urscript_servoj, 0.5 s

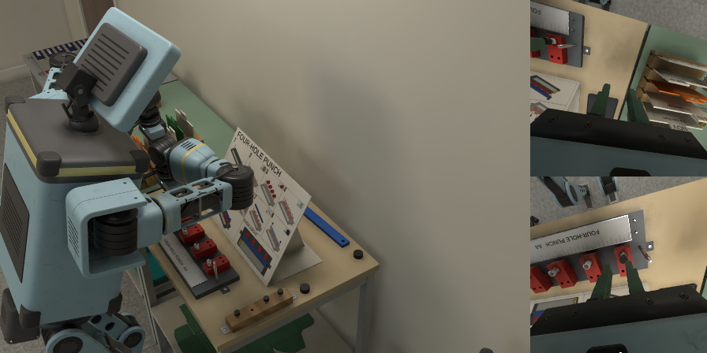R joints 100 -5 -98 102 77 -85 108, 304 106 106, 1 0 -100, 1 100 0, 25. L joints 117 72 -103 136 86 -84 64, 340 295 181, 1 0 -100, 1 100 0, 31. Torso joints 456. Base. Camera -168 -1279 1280, 40 69 -60, 85 -53 -4
servoj([1.7370, -0.0859, -1.7165, 1.7754, 1.3491, -1.4879, 1.8929]) # right
rq_move(198) # right
servoj([2.0430, 1.2484, -1.7890, 2.3809, 1.5051, -1.4637, 1.1247]) # left
rq_move(184) # left
set_torso([0.456])
set_base([0.000, 0.000, 0.0000])

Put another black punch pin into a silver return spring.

servoj([1.7883, 0.2504, -1.7038, 2.0308, 1.3749, -1.4820, 1.8056]) # right
rq_move(190) # right
servoj([2.0418, 1.2495, -1.7900, 2.3810, 1.5037, -1.4630, 1.1238]) # left
